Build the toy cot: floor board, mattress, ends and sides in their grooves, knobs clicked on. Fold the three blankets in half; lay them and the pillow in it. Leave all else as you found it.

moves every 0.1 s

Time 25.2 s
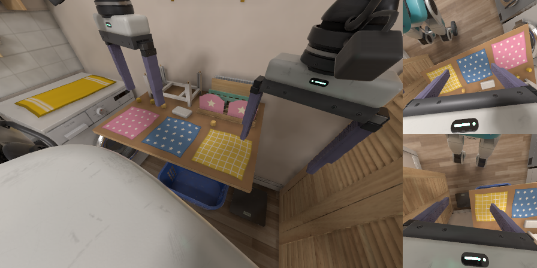C545 R538559294500600500421500562128e590502240 L458550337500600500422500562128e394497301 E538545

hold
R500497500 L500497500
R500490500e500491500 L500490500e500490500
R500482500e500481500 L500482500e500481500
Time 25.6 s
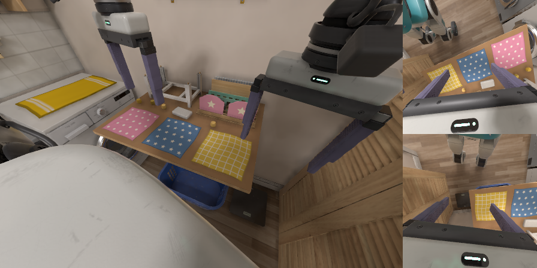C545 R538558294500600500421500562128e589504240 L458550337500600500422500562128e394498301 E538545

R500478500e500477500 L500478500e500478500
R500479500e500479500 L500479500e500480500
R500484500e501483500 L500484500e499483501
R500492500 L500492500
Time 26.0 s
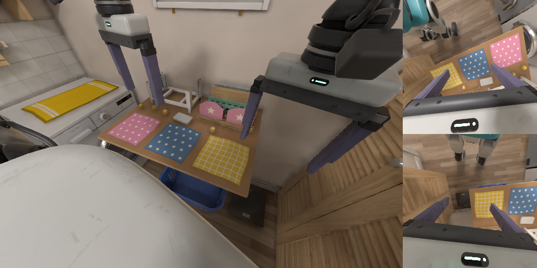C545 R538559294500600500421500562128e590503240 L458550337500600500422500562128e394498301 E538545

hold
hold
hold
L500500500
hold
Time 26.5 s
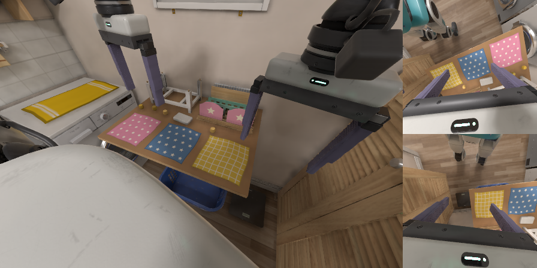C545 R538559294500600500421500562128e590502240 L458550337500600500422500562128e394498301 E538545

R504500500
R510500499
R517500497
R524500497
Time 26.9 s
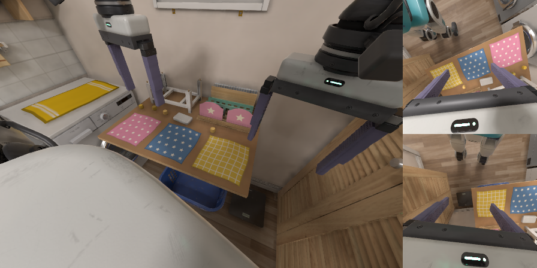C545 R542559293500600500421500562128e592503238 L458550337500600500422500562128e394498301 E538545

R530500496
R534501495
R537500495
R538500496
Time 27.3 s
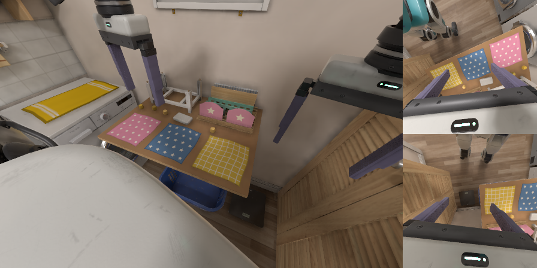C545 R557559291500600500421500562128e600506231 L458550337500600500422500562128e394498301 E538545

R537500496
R537500496e512501483
R537500495e511502484
R501500499500500500500
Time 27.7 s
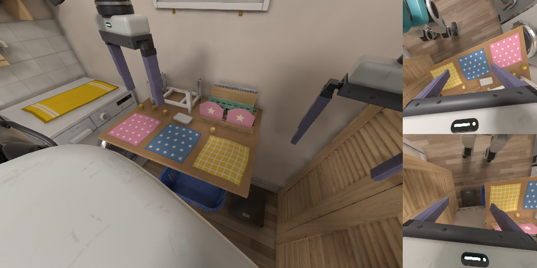C545 R567559290499600500421500562128e604507227 L458550337500600500422500562128e394498301 E538545

hold
hold
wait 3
L500500500
L500501501500500498500
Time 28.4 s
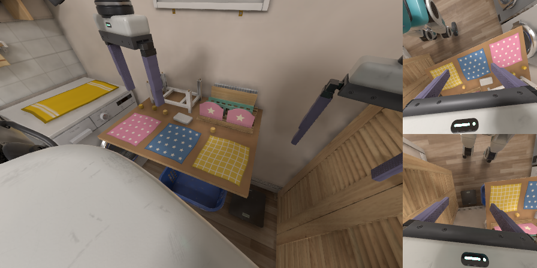C545 R567559290499600500421500562128e604508227 L458550337500600500422500562128e394498301 E538545

L499502503499500497500
L497504505498499496500e493510500
L497506506498499495500e491514500
L498508507498500493500e490519501
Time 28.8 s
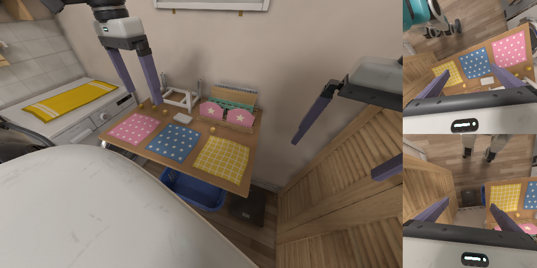C545 R567559290499600500421500562128e604508227 L457553340508600497422508562128e391503301 E538545

L498510508498501492500e490522502
L499512509498501491500
L503515510497502491500
L507517510496503491500e495532510
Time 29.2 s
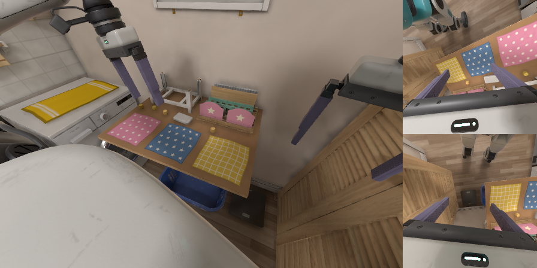C545 R567559290499600500421500562128e604508227 L457559344522597493425522563128e387514303 E538545

L511519510496505490500e498534512
L516521509497507490500e502534514
L522521508498509491500e506536518
R500500500 L529521506498510491500e513533523
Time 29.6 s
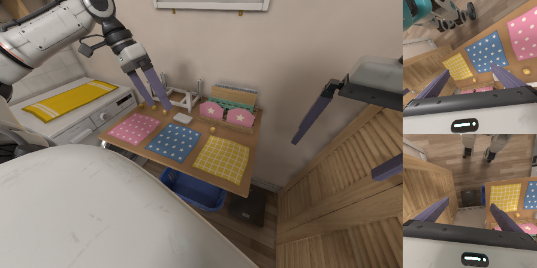C545 R567559290499600500421500562128e604508227 L465568348536592484438536570128e388530310 E538545

L535520505498512492500e519530524
Re500500500 L540518504500514493500e524525526
L544515502502516494500e529519527
L548511500503518496500e534514528
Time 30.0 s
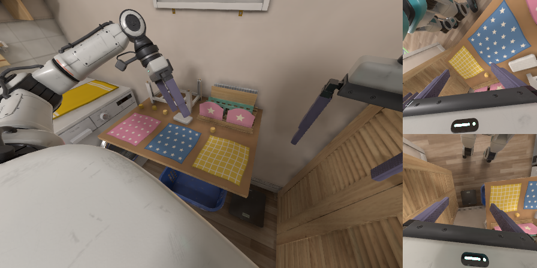C545 R567559290499600500421500562128e604507227 L483575349540588475459541582128e398541321 E538545

L548509498504518498500e537505527
L547505498507518499500e537497524
L545502497509518500500e539492522
L542500497510518502500e538486519
